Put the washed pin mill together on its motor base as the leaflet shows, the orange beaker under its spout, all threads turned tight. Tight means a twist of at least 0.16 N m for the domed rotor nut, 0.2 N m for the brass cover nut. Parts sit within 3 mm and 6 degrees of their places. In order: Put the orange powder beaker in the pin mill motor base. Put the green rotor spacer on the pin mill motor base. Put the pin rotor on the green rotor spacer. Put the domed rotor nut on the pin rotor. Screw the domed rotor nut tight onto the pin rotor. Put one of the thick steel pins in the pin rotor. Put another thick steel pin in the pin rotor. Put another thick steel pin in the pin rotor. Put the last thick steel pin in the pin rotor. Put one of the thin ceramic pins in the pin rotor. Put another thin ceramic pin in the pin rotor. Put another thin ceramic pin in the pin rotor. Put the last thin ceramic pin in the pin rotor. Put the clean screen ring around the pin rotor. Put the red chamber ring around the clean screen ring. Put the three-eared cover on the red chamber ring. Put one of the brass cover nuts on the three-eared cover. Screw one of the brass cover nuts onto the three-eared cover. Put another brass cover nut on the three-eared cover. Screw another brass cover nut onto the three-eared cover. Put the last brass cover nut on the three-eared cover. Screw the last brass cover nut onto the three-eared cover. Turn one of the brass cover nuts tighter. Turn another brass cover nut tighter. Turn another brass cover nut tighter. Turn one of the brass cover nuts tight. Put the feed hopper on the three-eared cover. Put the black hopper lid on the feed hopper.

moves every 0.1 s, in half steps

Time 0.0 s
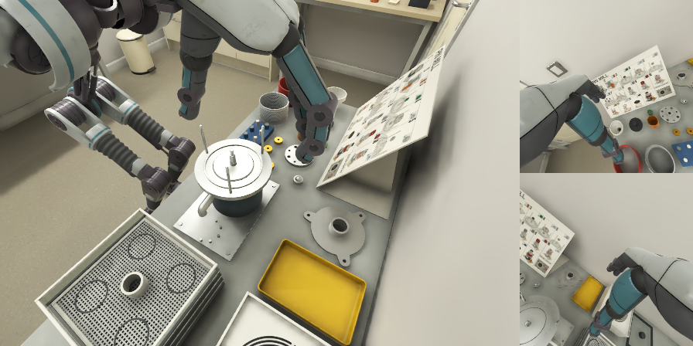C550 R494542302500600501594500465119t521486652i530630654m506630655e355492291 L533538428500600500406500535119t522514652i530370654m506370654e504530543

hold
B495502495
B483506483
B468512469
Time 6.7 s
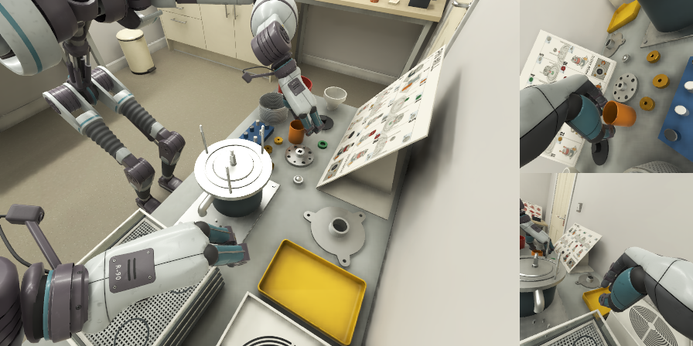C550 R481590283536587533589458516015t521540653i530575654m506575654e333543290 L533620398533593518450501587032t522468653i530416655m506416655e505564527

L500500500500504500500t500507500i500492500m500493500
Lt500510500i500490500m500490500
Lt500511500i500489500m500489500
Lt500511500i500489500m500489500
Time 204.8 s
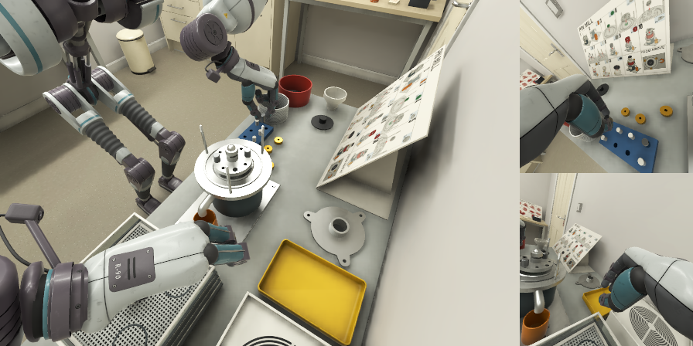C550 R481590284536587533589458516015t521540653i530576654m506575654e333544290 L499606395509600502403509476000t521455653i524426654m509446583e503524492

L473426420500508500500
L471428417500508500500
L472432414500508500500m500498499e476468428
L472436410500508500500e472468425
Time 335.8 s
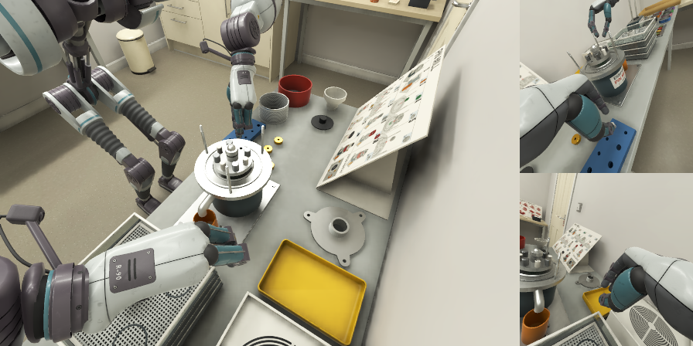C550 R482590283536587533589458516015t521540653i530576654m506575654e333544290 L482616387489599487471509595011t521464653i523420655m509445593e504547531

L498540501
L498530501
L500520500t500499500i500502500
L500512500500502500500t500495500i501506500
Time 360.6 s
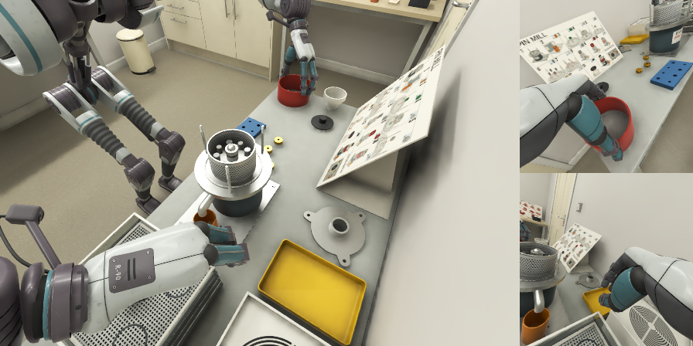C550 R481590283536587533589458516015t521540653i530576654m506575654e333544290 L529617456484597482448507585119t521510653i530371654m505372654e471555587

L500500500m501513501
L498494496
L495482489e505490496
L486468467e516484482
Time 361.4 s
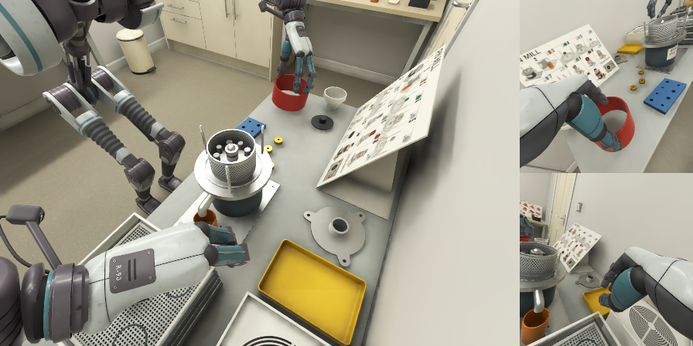C550 R482590283536588533589458516015t521540653i530576654m506575654e333544290 L523606440484597482448507585096t522497656i529391658m505369654e479551579

L463438413t499487501
L464436415
L464438415
L466436415e538464436
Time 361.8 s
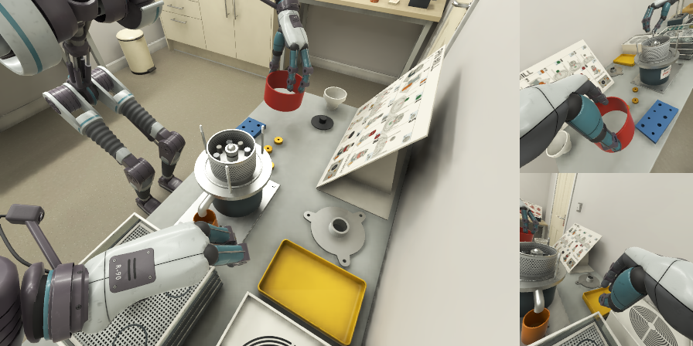C550 R481590283536588533589458516015t521540653i530576654m506575654e333544290 L515593422484597483448507585096t522497656i529392658m505370654e488544567

L464436415e536460431
L465436417e532456428
L465438417e530456427
L467436416497500499500e525454426
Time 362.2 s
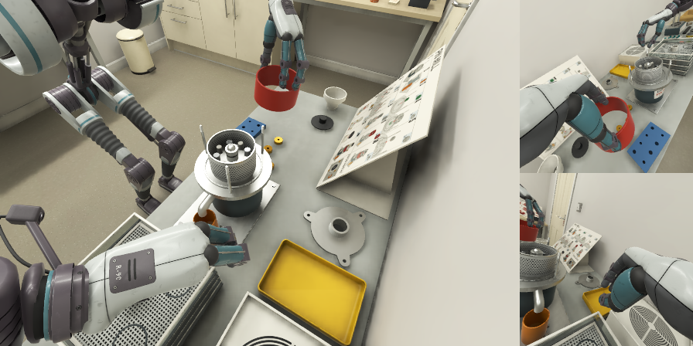C550 R482590283536587533589458516015t521540653i530576654m506575654e333544290 L507578402484597482448507585096t522497656i529392658m505370654e495535551

L464438415e523456421
L464442415t498486501i500501500e521458415
L463440413e516454411
L462444412e514458409
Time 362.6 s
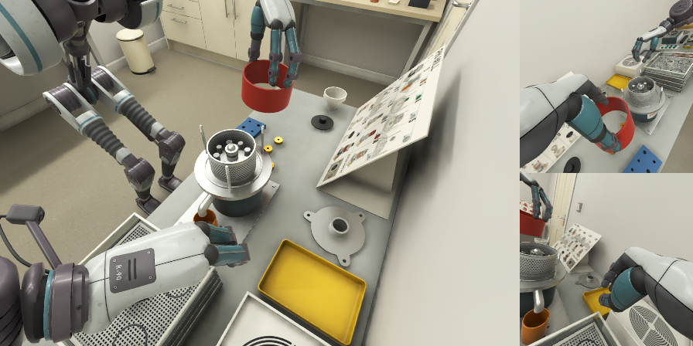C550 R482590283536587533589458516015t521540653i530576654m506575654e333544290 L500568386484597482448507585096t522497656i529392658m505370654e499525534

L462450410e509458409
L461456408e505458404
L459462404e502464403
L459472402e499468400
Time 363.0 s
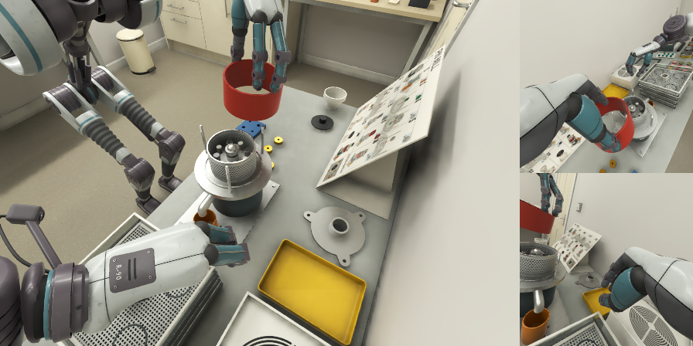C550 R482590283536587533589458516015t521540653i530576654m506575654e333544290 L492558367484597482448507585096t521497656i529393658m505370654e501517514

L460488402e497476401
L463500407e494482405
L464512415e496496413
L472520434m501517501e495500432
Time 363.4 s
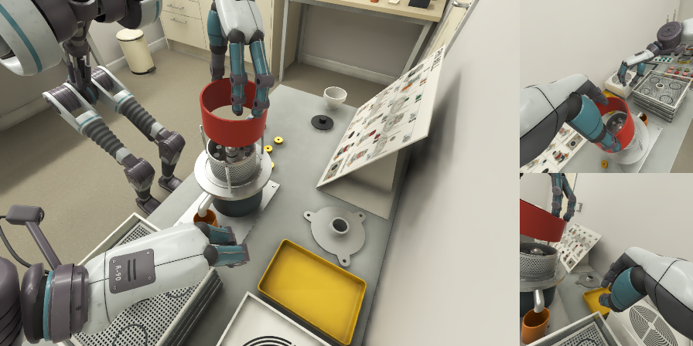C550 R481590283536587533589458516015t521540653i530576654m506575654e333544290 L483558345484597483448507585096t521497656i529393658m505370654e500513493

L480524454
L491522480
L496520495t499485501
L499512503
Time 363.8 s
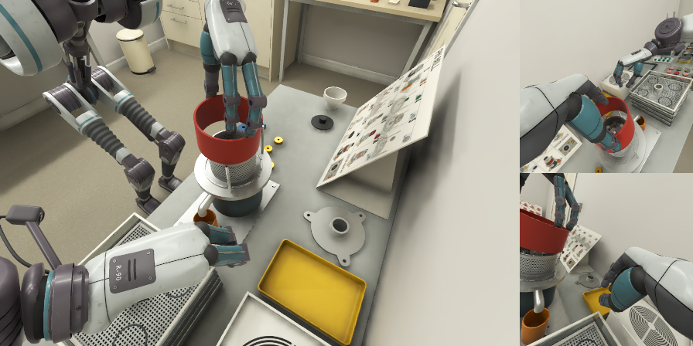C550 R482590283536587533589458516015t521540653i530576654m506575654e333544290 L481563341484597482448507585096t521498656i529393658m505370654e499515487

hold
hold
hold
L500498500499500498500
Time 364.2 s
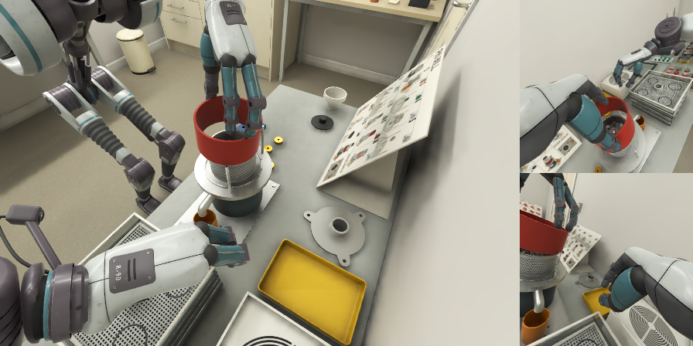C550 R481590283536587533589458516015t521540653i530576654m506575654e333544290 L481564341485597482448508585096t521498656i529393658m505370654e500515487

L499500503498500496500
L498500505498500494500
L496500506497500493500
L496500506497500493500
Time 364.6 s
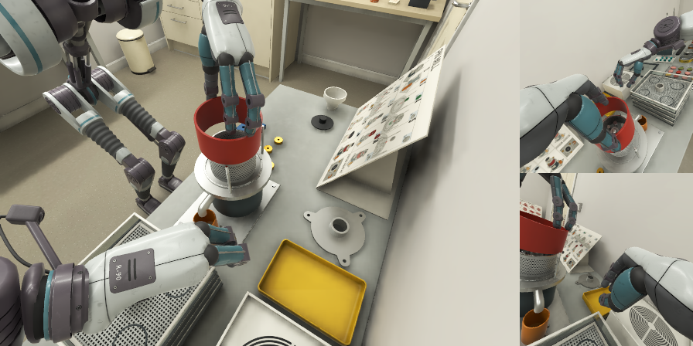C550 R482590283536587533589458516015t521540653i530576654m506575654e333544290 L481564342489597480448511585096t521498656i529393658m505370654e500515488

L496500506497500493500
L498500505495500493500
L495500504495500493500
L497500503498500494500
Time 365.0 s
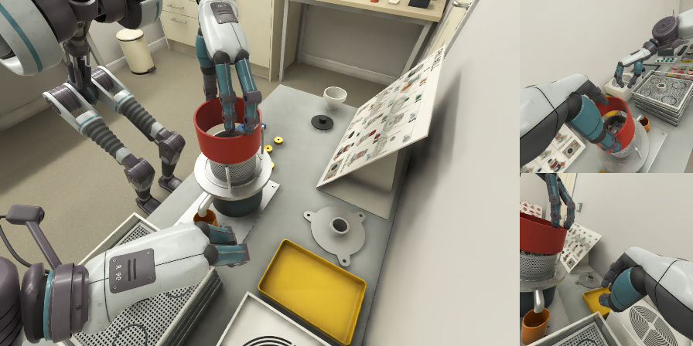C550 R482590283536587533589458516015t521540653i530576654m506575654e333544290 L481564342493597477449516584096t521498656i529393658m505370654e500514489

L497500503498500494500e497492503
Le498492505
hold
hold
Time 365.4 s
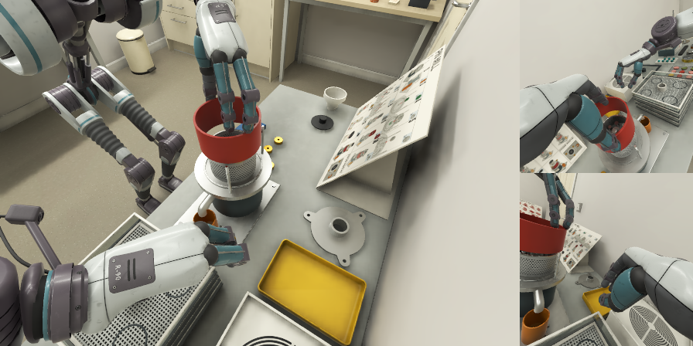C550 R481590283536587533589458516015t521540653i530576654m506575654e333544290 L480565343495597476449518584096t521498656i529393658m505370654e499513490

hold
L500508500
L500518500
L499524503
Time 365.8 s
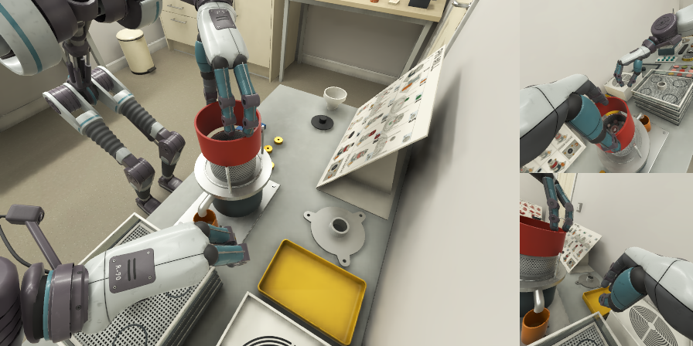C550 R481590283536587533589458516015t521540653i530576654m506575654e333544290 L480567343495597477449518584096t521498656i529393658m505370654e500514490

L501524502
L500526500
L498526501
L498526501e502506499
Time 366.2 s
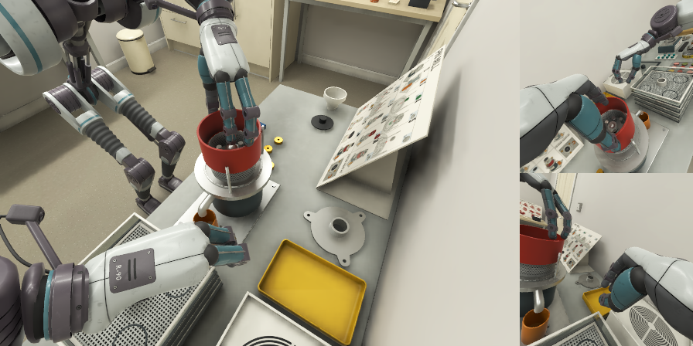C550 R482590283536587533589458516015t521540653i530576654m506575654e333544290 L480573343495597477449518584096t521498656i529393658m505370654e501518489

L498524501
L500524500
L500524500
L500524500
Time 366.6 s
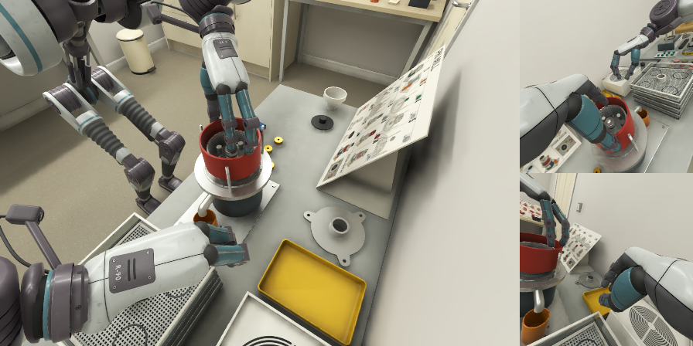C550 R481590283536587533589458516015t521540653i530576654m506575654e333544290 L480578343495597477449518584096t521498656i529393658m505370654e502520489

L500522500
hold
L501502502
hold
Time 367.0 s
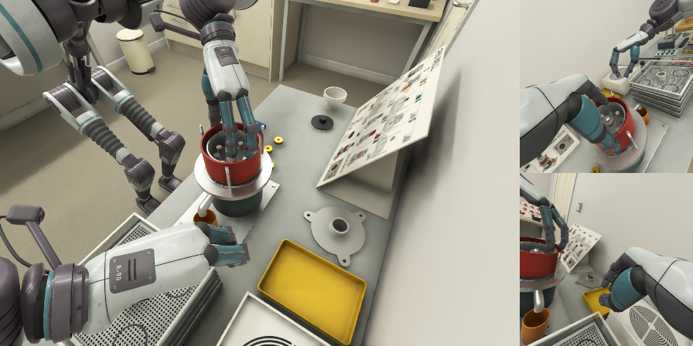C550 R482590283536587533589458516015t521540653i530576654m506575654e333544290 L481581343495597477449518584096t521498656i529393658m505370654e502522489

hold
L498500501
L496502502497500499500
L495502504495500498500
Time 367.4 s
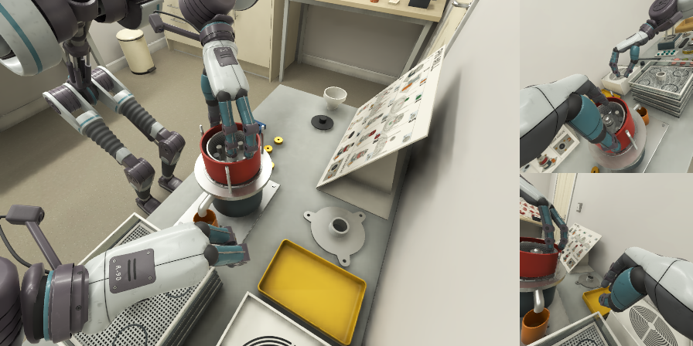C550 R482590283536587533589458516015t521540653i530576654m506575654e333544290 L480581343496597475449519584096t521498656i529393658m505370654e502522489

L498504505495500498500
L499504503
L500506500e500500500
L500506500e498498496
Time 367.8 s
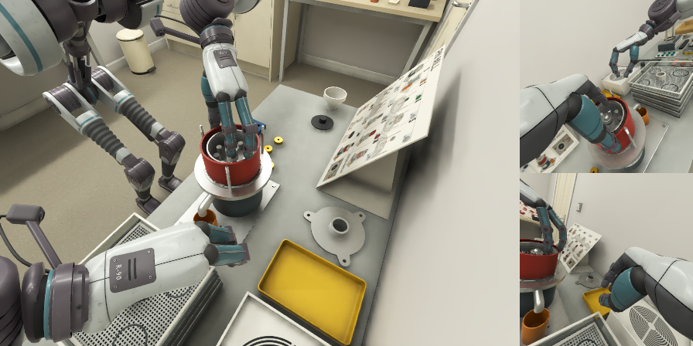C550 R482590283536587533589458516015t521540653i530576654m506575654e333544290 L480582343496596474450521584096t521498656i529393658m505370654e503524490

L500504500e500500500
L500502500
hold
hold
hold
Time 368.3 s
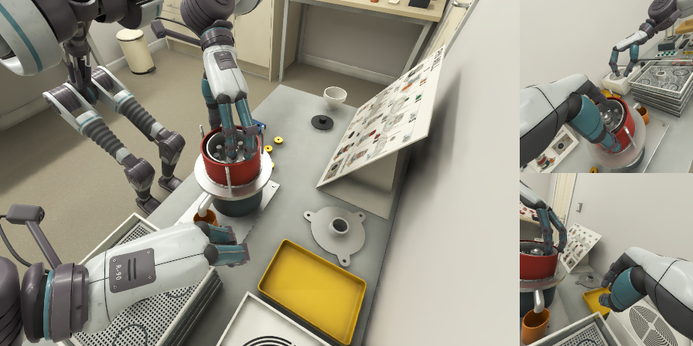C550 R482590283536587533589458516015t521540653i530576654m506575654e333544290 L480583343496596474450521584096t521498656i529393658m505370654e503524490

L500500500500504500500t499492501m501509501
Lt500501500m500501500
Li500499500m500499500
L500500500499498498500
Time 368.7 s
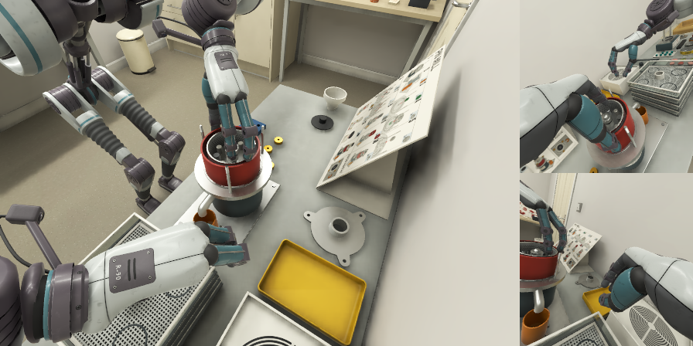C550 R481590283536587533589458516015t521540653i530576654m506575654e333544290 L480583343496597474451520585097t521499656i529392658m505370654e503524490

Lt500501500i500498500m500498499
L498502501500502500500i500498500m500498499
Lt500507498i500492498m500495497
L500500500500502500500t500516495i500482495m500492496
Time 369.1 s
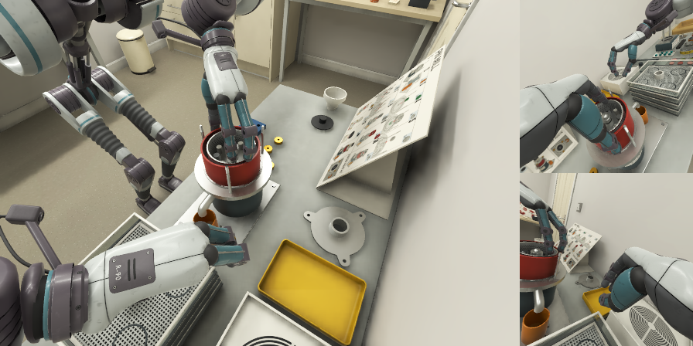C550 R481590283536587533589458516015t521540653i530576654m506575654e333544290 L480584343496596474451521585103t521501655i529388658m505367653e503524490

Lt500517494i500479494m501493496
Lt500513495i500484494m501497498
Lt500507497i500491496m500501500
Lm500502501
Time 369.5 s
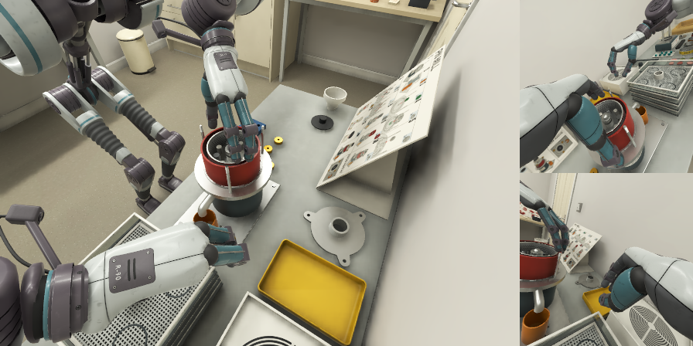C550 R481590283536587533589458516015t521540653i530576654m506575654e333544290 L480583343496596474452521585119t521519649i529366650m506362650e503524490

L503494501i500497499
L500484500m500501501
L500474500
L500470500e494480502
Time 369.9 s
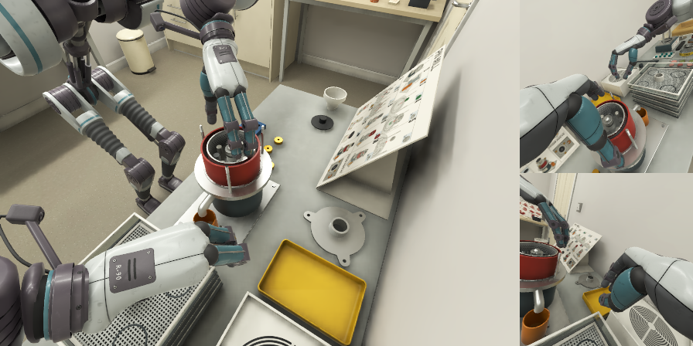C550 R482590283536587533589458516015t521540653i530576654m506575654e333544290 L480580343496596474452521585119t521520649i529364650m506363651e503523491

L509470501e494478507
L516472502
L515484505
hold
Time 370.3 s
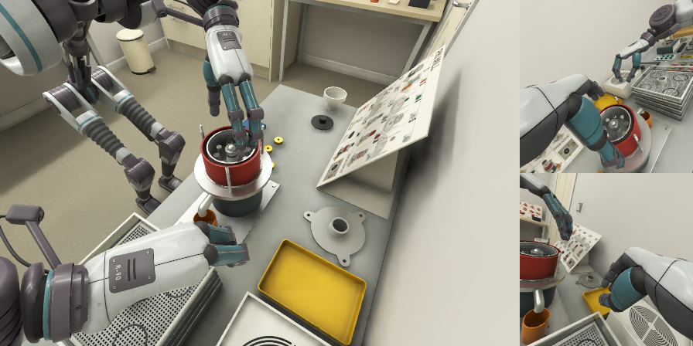C550 R481590283536587533589458516015t521540653i530576654m506575654e333544290 L482575344496596474452521585119t521520649i529364650m506363651e502519492

hold
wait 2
Li501501501m500501500
Lt500497502i503504503m501503502
Lt500495503i503506504m503505503
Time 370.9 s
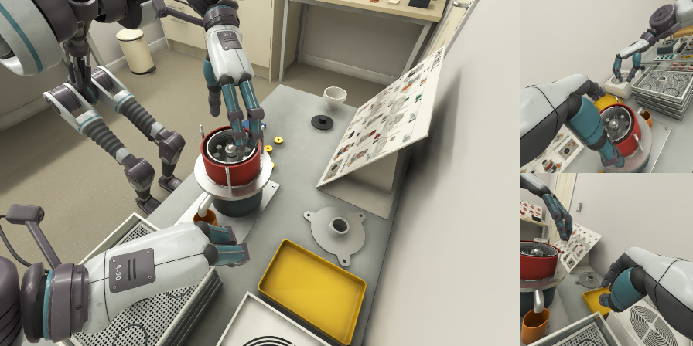C550 R482590283536587533589458516015t521540653i530576654m506575654e333544290 L482575344496596474452521585119t521519650i532366652m506365652e502519492

Lt500493503i503506503m503506503
Lt500496502
Li501501500
hold
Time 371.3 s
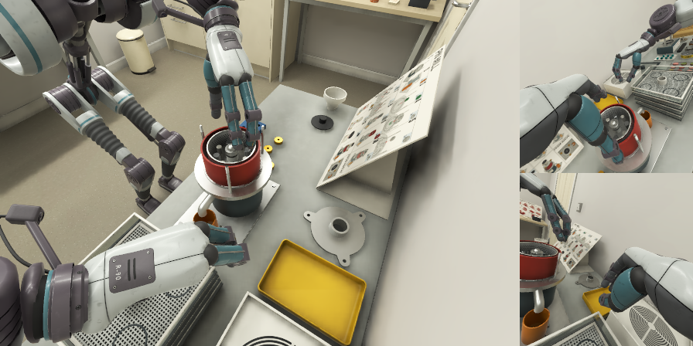C550 R481590283536587533589458516015t521540653i530576654m506575654e333544290 L482575344496596474452521585119t521514652i534373654m509370654e502519492

hold
L516498491t500497501i500501500m500504500
L532494484502498499500t500494501i500503499m500507500
L553486471504496500500t500491501i500505499m500510500e495490478
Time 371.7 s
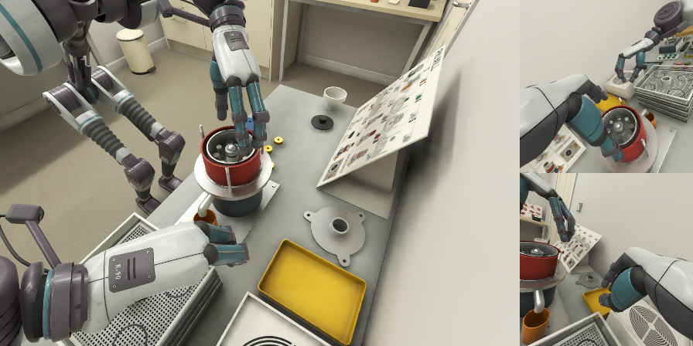C550 R481590283536587533589458516015t521540653i530576654m506575654e333544290 L487574342496597475451520585111t521509653i533379656m509375654e502520491

L570476460506492499500t500490500i500506498m500510500e490482461
L584472451510490498500t500490500i501507499m500510500e487482449
L591480448512488497500t500490500i501509500m500510500e488492440
L594500449510488498500t500489500i500510500m500511500e489502433
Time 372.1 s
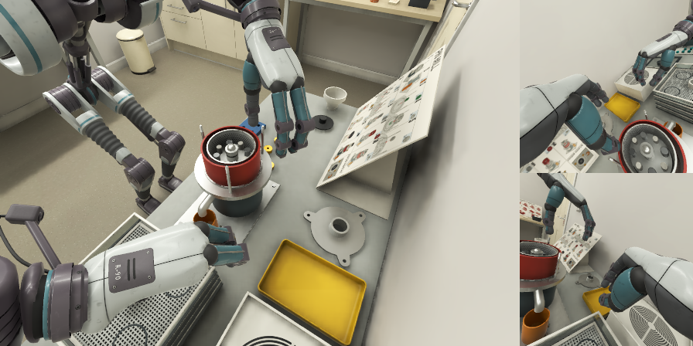C550 R481590283536587533589458516015t521540653i530576654m506575654e333544290 L505569332498598482445514582086t521496653i534389655m509389654e499517481

L594522451510486498500t500489500i500511500m500511500e490514430
L590546455512486497500t500489500i500510500m500511500e490526430
L583560460512486497500t500496500i500505500m500505500e490532430
L575572466510486498500t500497500i500504500m500504500e491536437
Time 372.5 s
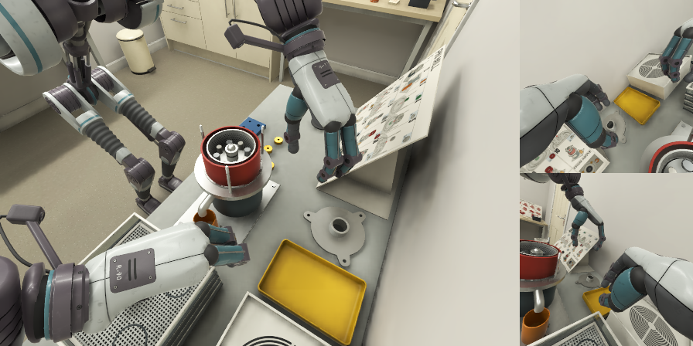C550 R482590283536588533589458516015t521540653i530576654m506575654e333544290 L523579323499600491437507578065t521485653i534400654m509400654e497522466

L570580470510486498500t500497500i500502500e490542435
L567586474512486497500t500495500i500503500m500503500e487550434
L565588474510486498500t499500500i500501500m500501500e485550435
L558586478508490499500t500498500i500502500m500501500
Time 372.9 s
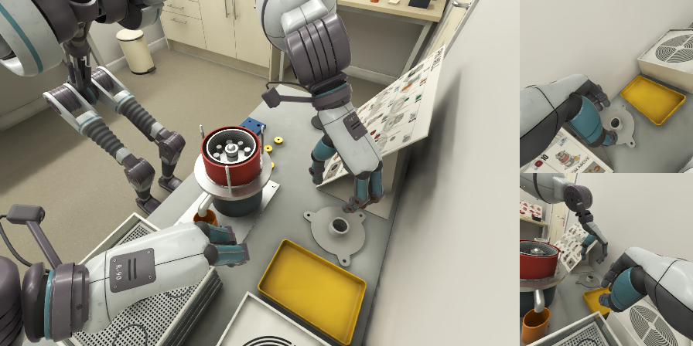C550 R481590283536588533589458516015t521540653i530576654m506575654e333544290 L536595319500600498431501572059t521482653i534403654m509402654e495532452

L550572481504494498500t500501500i500499500m500499500
L542556486501496497500t501500500i500499500
L533540490
L519522494
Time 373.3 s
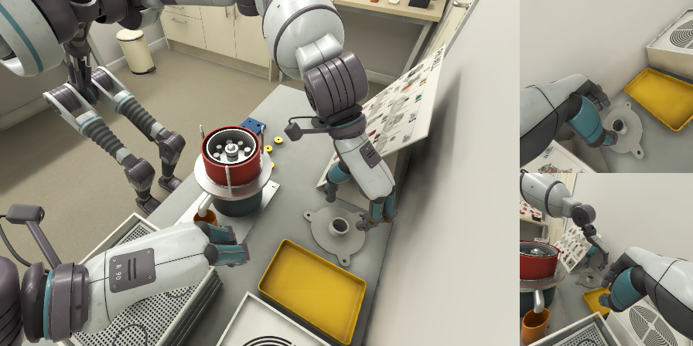C550 R482590283536588533589458516015t521540653i530576654m506575654e333544290 L545607316500600500429500570060t522482653i534402654m509402654e493542444

hold
hold
Lt499500500
L500504500
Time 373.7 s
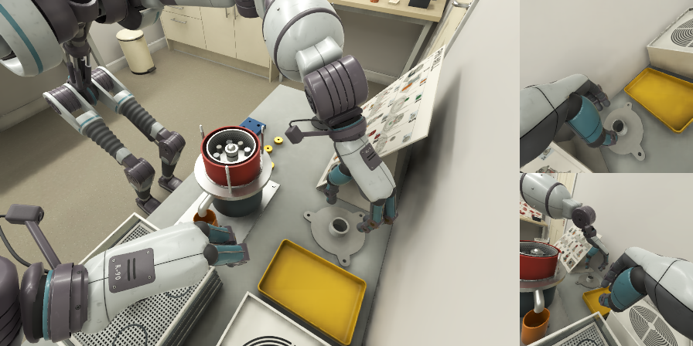C550 R481590283536587533589458516015t521540653i530576654m506575654e333544290 L546608315500600500429500570060t522482653i534402654m509401654e492543444

L500520500
L497538499500498500500e498510496
L497554499
L499558498500496500500
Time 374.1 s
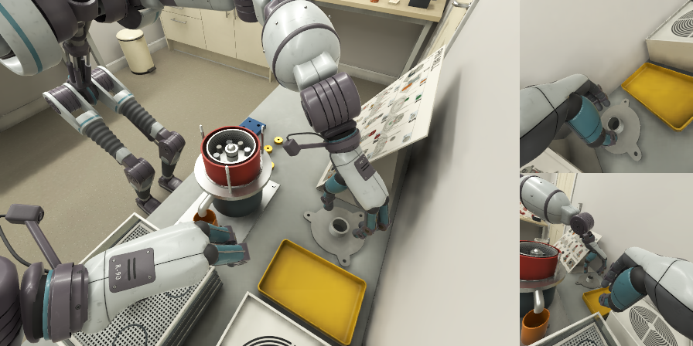C550 R481590283536587533589458516015t521540653i530576654m506575654e333544290 L545616315500600500428500569060t521482653i534402654m509401654e492545443

L500554500
L500542500
L501528502
L500520500t500498500i500502500m500501500
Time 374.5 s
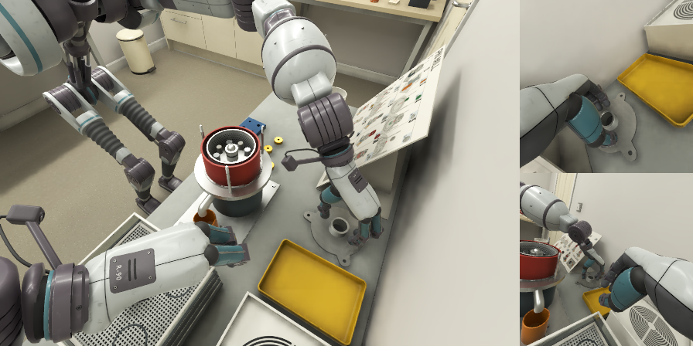C550 R482590283536587533589458516015t521540653i530576654m506575654e333544290 L545624315500600500427500569060t521482653i534402654m509401654e492550442

L500510500500504500500t500495500i500505500m500505500
Lt500492500i500508500m500508500
L500500500499504498500t500490500i500510500m500510500
Lt500489500i500511500m500511500
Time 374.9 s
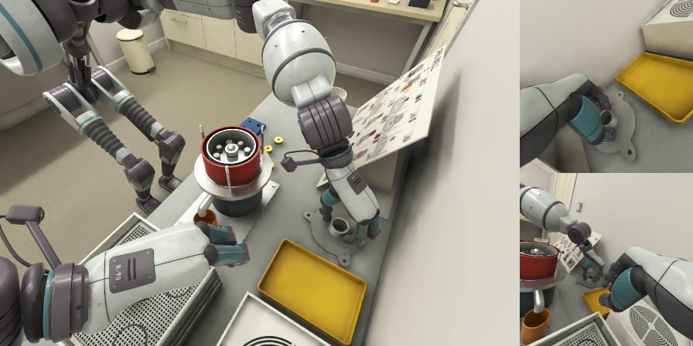C550 R482590283536587533589458516015t521540653i530576654m506575654e333544290 L545625315501600500429501570044t521475653i534410655m509409654e492552442

L500498500500500500500t500490500i500510500m500510500
Lt500502500i500505500m501500500
L500500500t500497499i499502499m500502499
Lt501486496i499505498m500505497
Lt502477494i499508497m499510496
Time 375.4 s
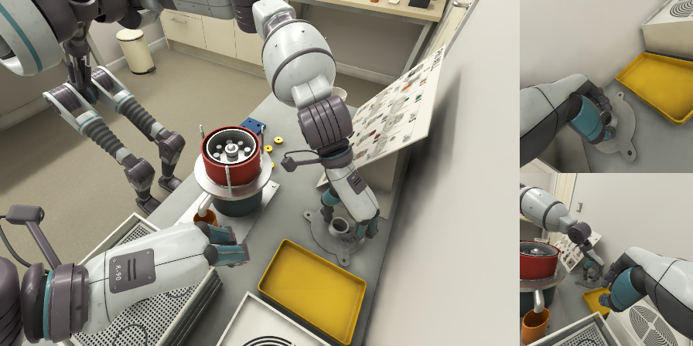C550 R481590283536587533589458516015t521540653i530576654m506575654e333544290 L545625315501600500429501570035t521471653i534417654m509415654e492552442

Lt502477494i499510498m500510497
Lt502477494i498511497m500511497
hold
L500498500
L500496500
Le498492496
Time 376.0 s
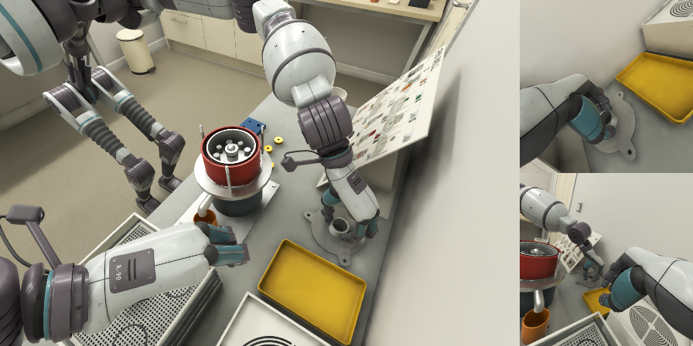C550 R482590283536587533589458516015t521540653i530576654m506575654e333544290 L545625315501600500429501570033t521470653i534417654m509415654e492552442

hold
hold
hold
L501486502
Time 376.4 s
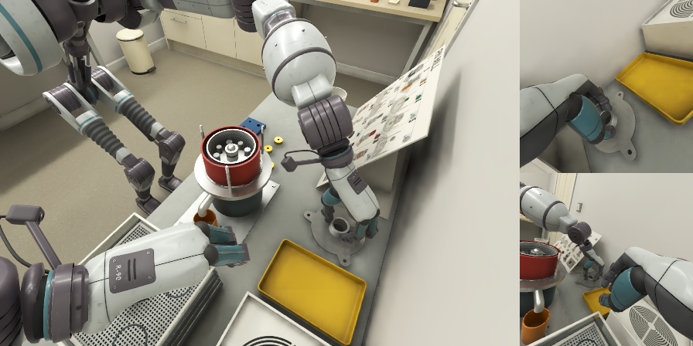C550 R482590283536587533589458516015t521540653i530576654m506575654e333544290 L545625315501600500429501570033t521470653i534417654m509415654e492551442

L498470501
L493444499
L484426498e499456509
L472408496e498440510
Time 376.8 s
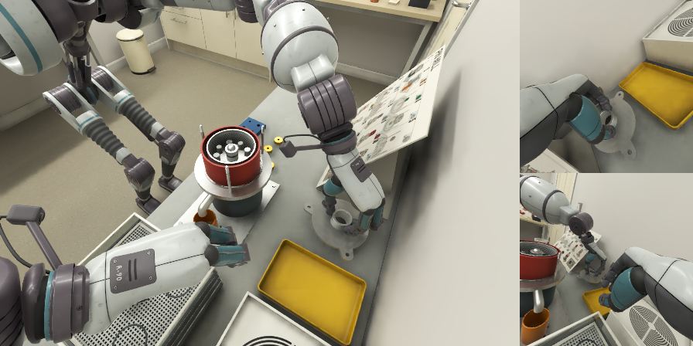C550 R482590283536587533589458516015t521540653i530576654m506575654e333544290 L544613315501600499429501570033t521470653i534417654m509415654e493545444

L460400497e498440512
L449400498e497438512
L444402500e494434516
L439406504e494438518
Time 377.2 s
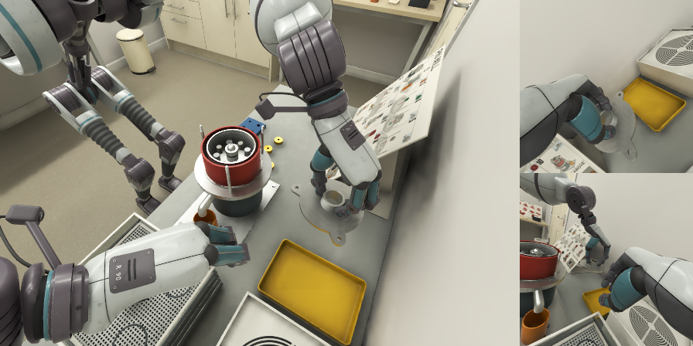C550 R482590283536587533589458516015t521540653i530576654m506575654e333543290 L532593315501600499429501570033t521470653i534417654m509415654e492532447

L436410508e493438518
L433414511e492438521
L428416515e490438524
L423424524e493444529
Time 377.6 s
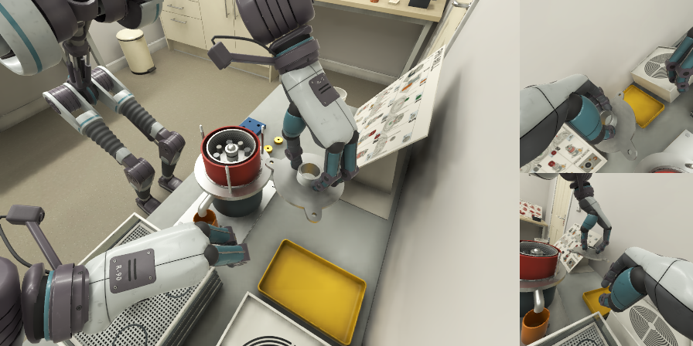C550 R482590283536587533589458516015t521540653i530576654m506575654e333544290 L520577317501600499429501570033t521470653i534417654m509415654e490519451

L421428529e493444534
L418436537e494446537
L415446545e503466542
L414458554e511484547
